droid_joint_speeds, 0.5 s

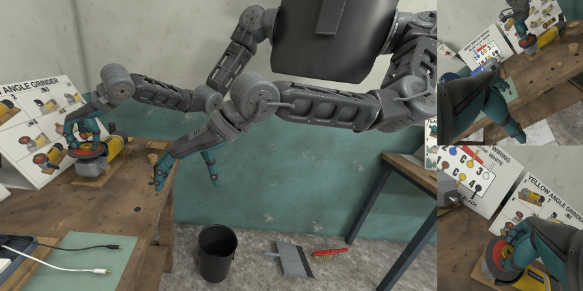R joints 19 18 14 85 -18 -82 48, 555 -554 131, 1 -4 -100, 39 -92 4, 40, tips 18 19 125, 23 74 125, 6 74 125, -10 40 65. L joints 57 -5 -63 59 53 -58 -10, 577 -175 164, 0 0 -100, -46 89 0, 96, tips 15 12 123, 21 -106 124, 4 -106 125, -13 -107 122. Torso joints 526. Base. Camera 890 15 427, -83 -35 -43, -43 90 10

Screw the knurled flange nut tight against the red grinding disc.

[-0.04, 0.04, 0.00, 0.04, 0.12, 0.06, -0.14, 0.59, -0.006, 0.003, -0.001, 0.000, 0.000, 0.000, 0.000, 0.000, 0.000, 0.000, 0.000, 0.000, 0.00, 0.00, 0.00, 0.00, 0.00, 0.00, 0.00, 0.00, 0.000, 0.000, 0.000, 0.000, 0.000, 0.000, 0.000, 0.000, 0.000, 0.000, 0.000, 0.000, 0.000, 0.000, 0.000, 0.000]
